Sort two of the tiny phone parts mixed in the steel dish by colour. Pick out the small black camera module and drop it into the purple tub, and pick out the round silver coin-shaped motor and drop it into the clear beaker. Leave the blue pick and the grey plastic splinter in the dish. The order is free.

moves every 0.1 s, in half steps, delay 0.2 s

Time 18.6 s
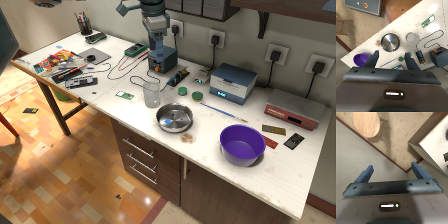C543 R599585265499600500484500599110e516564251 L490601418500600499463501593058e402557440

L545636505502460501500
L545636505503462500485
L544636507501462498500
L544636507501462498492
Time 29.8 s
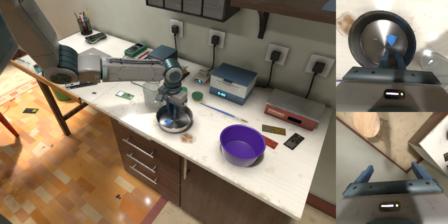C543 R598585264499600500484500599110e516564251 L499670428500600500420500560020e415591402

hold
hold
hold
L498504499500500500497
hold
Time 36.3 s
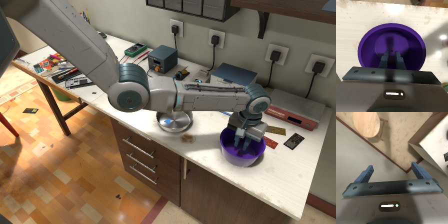C543 R599585264499600500484500599110e516564251 L558659380500600500420500561020e470588365

L465366480500500500540
L452376474500500500540
L448402473500500500535
L453428477
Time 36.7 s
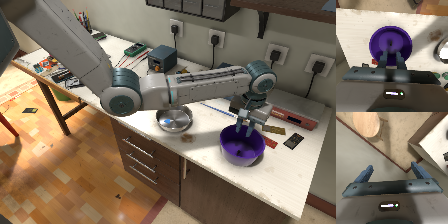C543 R599585264499600500484500599110e516564251 L556641378501600500420500561046e465591363

L465458483
hold
hold
hold
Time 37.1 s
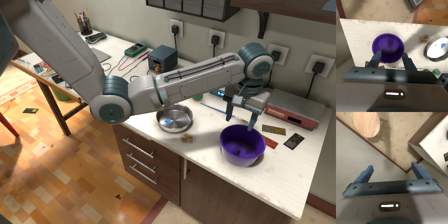C543 R599585264499600500484500599110e516564251 L549630375501600500421501561070e460593360

hold
hold
hold
hold
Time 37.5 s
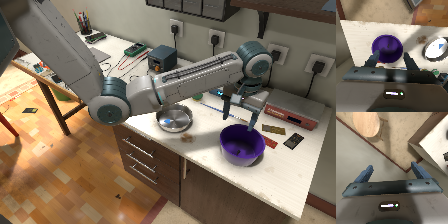C543 R599585264499600500484500599110e516564251 L549630374500600500421500561070e460593360

hold
hold
hold
hold
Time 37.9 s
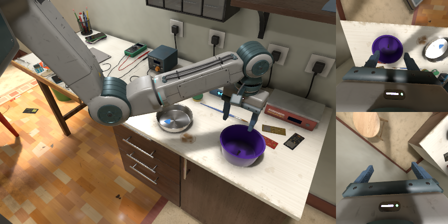C543 R599585264499600500484500599110e516564251 L548630374500600500421500561070e460593360

hold
hold
hold
hold
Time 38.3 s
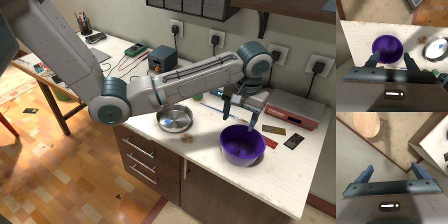C543 R599585264499600500484500599110e516564251 L549630374500600500421500561070e460593360

done
